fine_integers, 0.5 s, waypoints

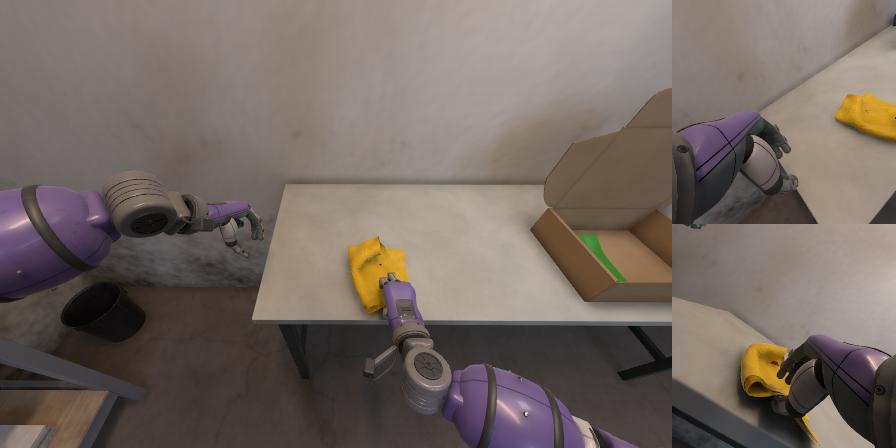R 413 -121 848, 56 0 -83, 83 0 56, 26, tips 15 26 124, 23 68 125, 6 68 125, -10 41 66. L 465 184 983, -5 -20 -98, -96 26 0, 33, tips 15 -23 125, 24 -71 125, 6 -71 125, -10 -40 66. Base. Head 0 46. Camera 133 0 1386, 70 0 -72, 0 -100 0
41334,-12130,84807,18829,18861,5746,2647,1497,2611,12428,2335,6766,12519,597,6750,12528,-1011,4051,6570,46523,18393,98285,18033,-23600,1917,3308,1509,-2268,12465,2358,-7070,12544,632,-7083,12490,-1021,-4043,6604,0,0,0,-8,8015

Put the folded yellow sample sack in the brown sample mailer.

40290,-12215,85349,18826,18882,5740,2637,1477,2539,12453,2329,6771,12502,593,6742,12531,-1011,4044,6562,46523,18349,98284,18052,-23623,1867,3381,1522,-2174,12489,2357,-7124,12561,645,-7139,12504,-1023,-4062,6633,25,7,0,-13,8015
